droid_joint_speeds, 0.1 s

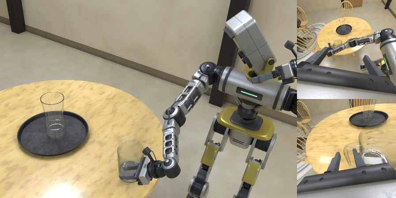R joints 65 10 -62 43 -6 -101 -84, 630 -317 870, 23 -87 -44, -96 -27 4, 39. L joints 100 32 -32 106 -66 89 -11, 318 44 1299, 15 -82 -55, -94 4 -33, 110. Torso joints 355. Camera 1405 176 1852, -74 -39 -55, -51 86 7

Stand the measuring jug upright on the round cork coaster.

[0.04, -0.12, -0.01, 0.14, -0.02, -0.27, -0.02, 0.65, 0.00, 0.00, 0.00, 0.00, 0.00, 0.00, 0.00, 0.00, 0.000]
